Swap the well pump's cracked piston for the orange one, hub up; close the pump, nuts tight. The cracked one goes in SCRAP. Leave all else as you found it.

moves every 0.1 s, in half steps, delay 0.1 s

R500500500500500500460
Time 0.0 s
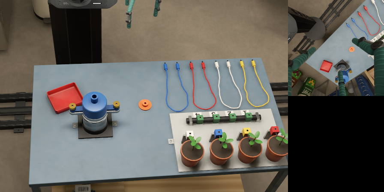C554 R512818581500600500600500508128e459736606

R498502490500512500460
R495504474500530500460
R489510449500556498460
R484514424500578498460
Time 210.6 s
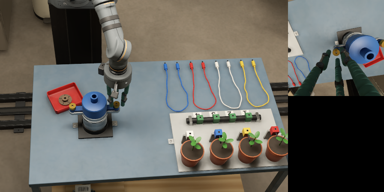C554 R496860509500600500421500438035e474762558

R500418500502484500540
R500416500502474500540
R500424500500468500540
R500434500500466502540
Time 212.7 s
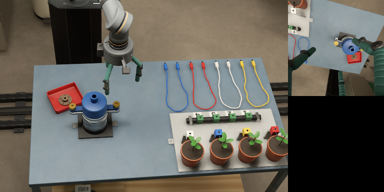C554 R496829509500600500453500412128e471756563

done
